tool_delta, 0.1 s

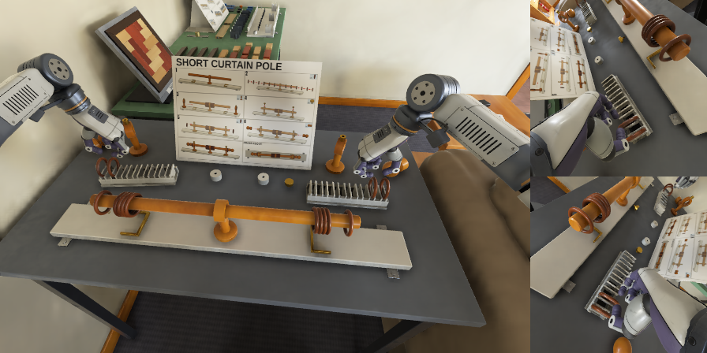R 281 468 448, 31 95 -3, -95 31 10, 9, tips 17 29 106, 18 64 108, 6 43 74, -10 40 66, -22 39 59. L -425 467 524, -31 95 0, -95 -31 -3, 9, tips 18 -29 106, 18 -64 108, 6 -43 74, -10 -41 66, -21 -39 59. Base. Camera 559, 0 72 69, 100 0 0

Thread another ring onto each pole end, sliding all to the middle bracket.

R500506519500500500501t500500500i500500500m500500500r500500500l500500500 L500494519500500500501t500500500i500500500m500500500r500500500l500500500 B500500500
